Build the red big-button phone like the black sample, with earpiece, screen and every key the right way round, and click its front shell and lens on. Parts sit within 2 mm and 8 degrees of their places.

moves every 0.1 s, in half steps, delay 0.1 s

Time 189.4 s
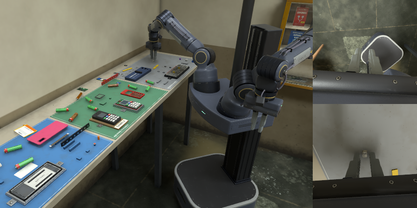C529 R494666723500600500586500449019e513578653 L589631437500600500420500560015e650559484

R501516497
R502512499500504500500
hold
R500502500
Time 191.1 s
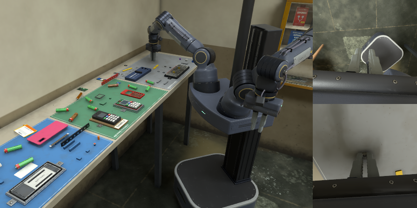C529 R494670723500600500582500443008e512580654 L589631437500600500420500560015e650559484

R496442462500484500500
R490434425500466500500
R487448393500450500500
R487474378500438500500
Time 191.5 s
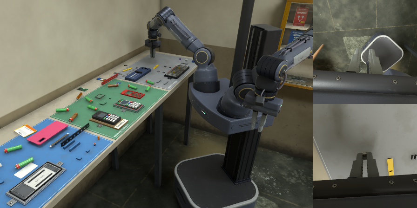C529 R493659715500600500589500454008e514570646 L589631437500600500420500560015e650559484

R484490370500434500500
R483496369499432498500
R482500372499432498500
R482500372500434500500
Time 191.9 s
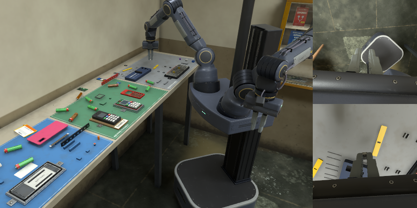C529 R489656688500600500600500500008e524555632 L589631437500600500420500560015e650559484

R483500369500434500500
R484498370499434498500
R482498372497434499500
R483500369497432499500
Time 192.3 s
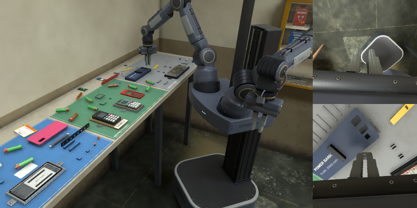C529 R485656660500600501588500548008e534547625 L589631437500600500420500560015e650559484

R483500369500432500500
R484498370500434500500
R483498369500432500500e498496465
R483500373499434498500e490500461
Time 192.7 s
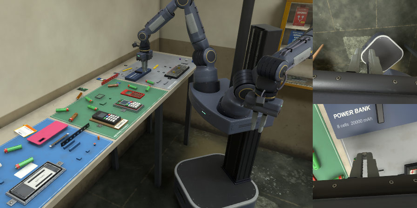C529 R481656632500600501553500585008e538544620 L589631437500600500420500560015e650559484

R481500370497432499500e484504460
R482500372497434499500
R484498370498434501500
R484498370498434501500
